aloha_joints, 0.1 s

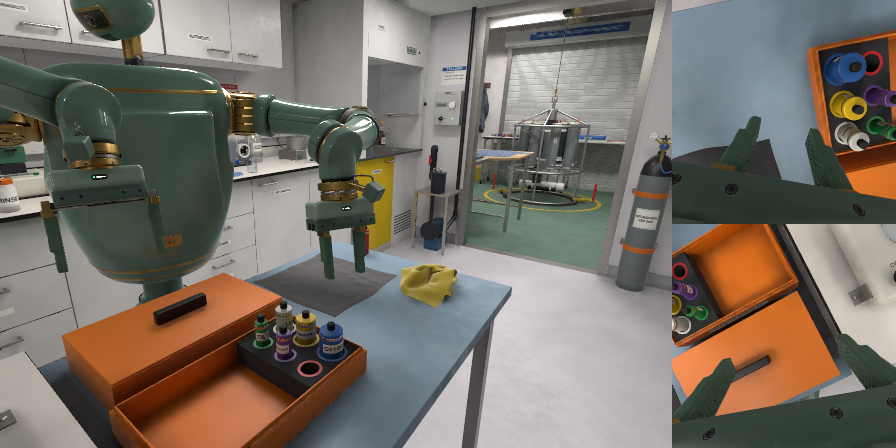R joints -59 147 62 125 103 -79 115, 428 -128 199, 33 0 -94, 0 -100 0, 110. L joints 88 40 -90 93 105 -93 73, 540 201 130, 18 -4 -98, -16 -99 1, 50. Torso joints 388. Base. Camera 1013 -168 391, -77 57 -29, 59 80 0
[1.539, 0.699, -1.575, 1.623, 1.835, -1.622, 1.267, 0.45, -1.023, 2.560, 1.082, 2.185, 1.800, -1.385, 1.999, 1.00, 0.388, 0.000, 0.000, 0.000]

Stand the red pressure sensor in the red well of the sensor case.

[1.522, 0.881, -1.576, 1.822, 1.793, -1.602, 1.280, 0.45, -1.023, 2.561, 1.082, 2.185, 1.800, -1.386, 2.001, 1.00, 0.388, 0.000, 0.000, 0.000]
